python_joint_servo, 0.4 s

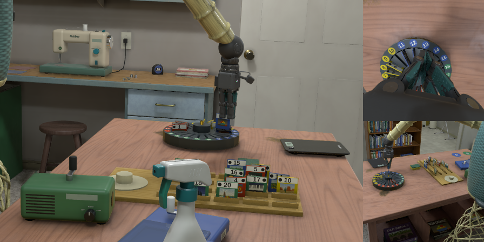R joints 108 -15 -1 64 9 -44 57, 916 -36 876, 1 0 -100, -76 -65 -1, 2. Torso joints 760. Base. Camera -16 -1784 1271, 39 90 -21, 92 -39 4
arm.servo_j([1.887, -0.260, -0.025, 1.118, 0.152, -0.760, 0.990])
arm.gripper.move(0.002)
torso.move(0.760)
base.move(0.000, 0.000, 0.000)

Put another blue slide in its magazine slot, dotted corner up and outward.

arm.servo_j([1.870, -0.260, -0.028, 1.106, 0.151, -0.755, 0.991])
arm.gripper.move(0.000)
